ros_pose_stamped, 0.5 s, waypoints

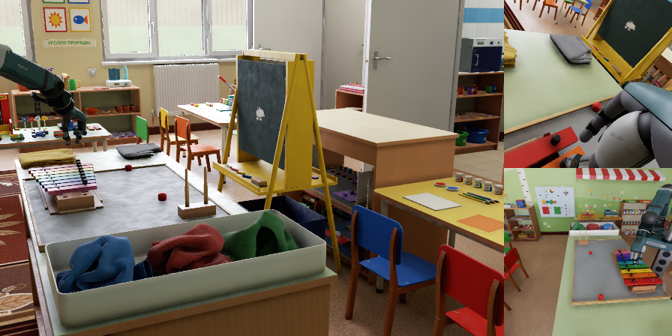R 83 697 162, -22 7 -97, 33 94 0, 10, tips 15 29 124, 15 64 126, 7 43 74. Base. Camera 1122 -930 534, -24 94 -25, 97 25 0
pose: {position: {x: 0.0829, y: 0.6972, z: 0.1623}, orientation: {x: -0.168, y: -0.979, z: -0.018, w: 0.113}}
gripper: {position: 0.0096}
thumb: {thumb_x: 0.0149, thumb_y: 0.0290, thumb_z: 0.1243}
index: {index_x: 0.0151, index_y: 0.0639, index_z: 0.1259}
middle: {middle_x: 0.0066, middle_y: 0.0433, middle_z: 0.0738}
base: {forward: 0.0000, left: 0.0000, turn_left: 0.000}

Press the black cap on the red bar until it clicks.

pose: {position: {x: 0.0740, y: 0.7364, z: 0.1146}, orientation: {x: -0.031, y: -0.999, z: -0.003, w: 0.020}}
gripper: {position: 0.0002}
thumb: {thumb_x: 0.0151, thumb_y: 0.0370, thumb_z: 0.1243}
index: {index_x: 0.0167, index_y: 0.0513, index_z: 0.1251}
middle: {middle_x: 0.0065, middle_y: 0.0429, middle_z: 0.0732}
base: {forward: -0.0001, left: 0.0000, turn_left: 0.000}
